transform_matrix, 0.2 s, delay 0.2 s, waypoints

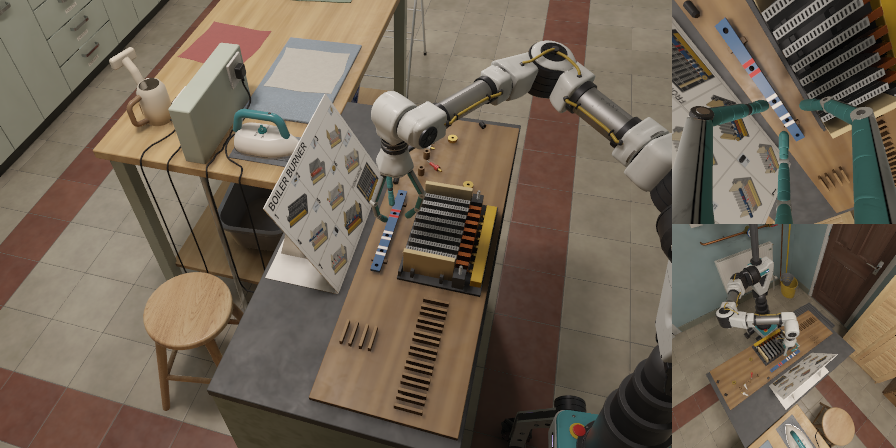R 624 -261 127, 0 1 -100, -36 93 1, 49, tips 0 -30 200, 27 15 199, -27 15 199. Base. Camera 486 730 1202, 19 -64 -74, -98 -20 -7
matrix: -0.932 -0.363 -0.001 0.624 -0.363 0.932 0.007 -0.261 -0.001 0.007 -1.000 0.127; gripper: 0.049; thumb: 0.000 -0.030 0.200; index: 0.027 0.015 0.199; middle: -0.027 0.015 0.199
base: 0.000 0.000 0.000

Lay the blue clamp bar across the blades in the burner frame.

matrix: -0.473 -0.881 -0.004 0.635 -0.881 0.473 0.001 -0.287 0.001 0.004 -1.000 0.104; middle: -0.028 0.016 0.199
base: 0.000 -0.001 0.000
